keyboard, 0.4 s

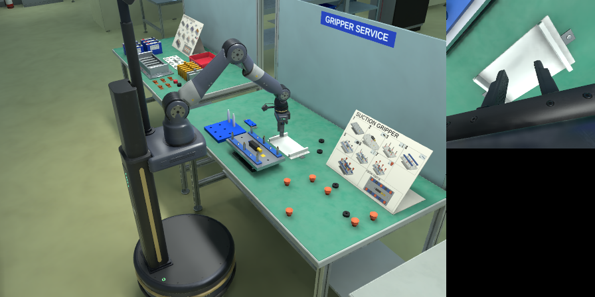R 246 1050 1777, 0 100 0, -9 0 100, 44. Base. Camera 1140, -3 54 84, 100 5 0

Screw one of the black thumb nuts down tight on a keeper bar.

> d2 f1 s1 B 63 -77 0.1
